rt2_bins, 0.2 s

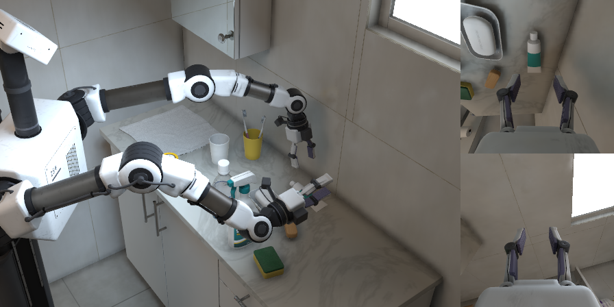R 833 25 378, 73 67 14, 2 -23 97, 45. L 763 441 150, 21 -8 -97, 67 74 9, 63. Camera 802 -1183 1346, -14 80 -59, 99 17 0

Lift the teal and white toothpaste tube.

0 128 128 114 128 128 128 136 128 128 114 128 128 128 89
